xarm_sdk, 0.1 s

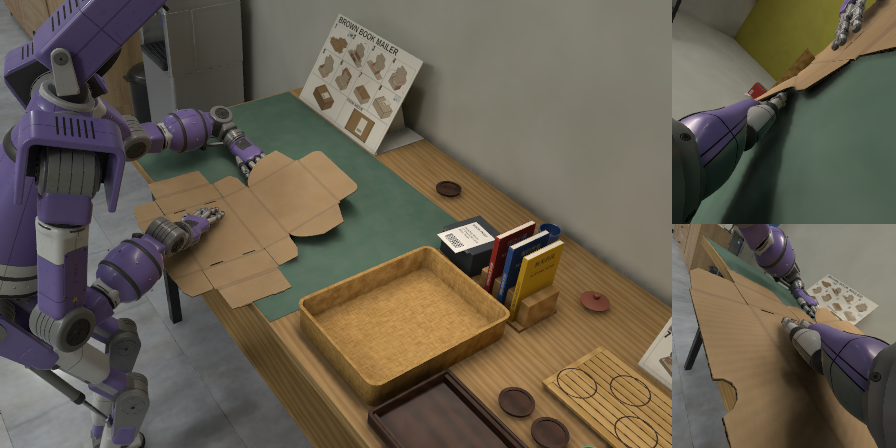R 309 62 760, 18 24 -95, 57 77 30, 31, tips 55 104 75, 27 145 95, 4 155 99, -18 146 97. L 529 282 766, 32 -39 -86, -24 85 -48, 26, tips 56 -104 74, 27 -140 101, 5 -149 107, -18 -145 97. Base. Camera 144 -1343 1894, 28 74 -60, 94 -33 4
right.set_servo_cartesian([309.0, 62.5, 759.8, 162.7, 0.2, 143.6])
right.set_gripper_position(278)
right.move_thumb(55.2, 103.6, 74.7)
right.move_index(27.0, 144.6, 95.0)
right.move_middle(3.9, 155.5, 99.1)
right.move_ring(-18.2, 145.8, 96.6)
left.set_servo_cartesian([529.1, 282.1, 766.0, -151.1, 10.0, -158.6])
left.set_gripper_position(233)
left.move_thumb(55.9, -103.5, 74.3)
left.move_index(26.7, -140.5, 100.7)
left.move_middle(4.6, -149.2, 107.3)
left.move_ring(-18.0, -145.2, 97.2)
base.move(0.0, 0.0, 0.0)

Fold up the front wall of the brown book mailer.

right.set_servo_cartesian([307.4, 61.1, 756.0, 163.9, 0.1, 144.0])
right.set_gripper_position(260)
right.move_index(27.3, 143.5, 96.7)
right.move_middle(5.5, 151.6, 103.2)
right.move_ring(-17.2, 145.8, 95.6)
left.set_servo_cartesian([527.3, 280.2, 768.0, -151.2, 11.1, -159.1])
left.set_gripper_position(241)
left.move_thumb(55.7, -103.6, 74.9)
left.move_index(27.0, -143.3, 97.0)
left.move_middle(4.7, -153.6, 101.7)
left.move_ring(-17.6, -144.3, 97.7)
